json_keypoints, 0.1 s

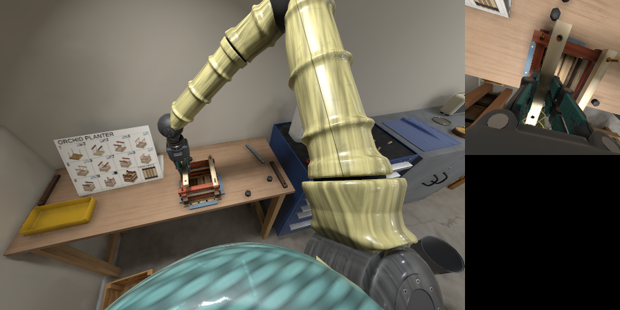R 652 -64 197, 0 0 -100, -23 -97 0, 21. Base. Head -27 46. Camera 122 -37 781, 62 -32 -72, -45 -89 0
{"arm": {"points": [651.5, -64.0, 317.1, 656.5, -44.2, 197.1, 647.1, -84.3, 197.1]}, "base": [0.0, 0.0, 0.000], "head": [-0.472, 0.803]}

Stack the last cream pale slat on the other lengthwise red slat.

{"arm": {"points": [652.4, -61.7, 317.0, 655.0, -52.1, 197.0, 650.3, -71.9, 197.1]}}
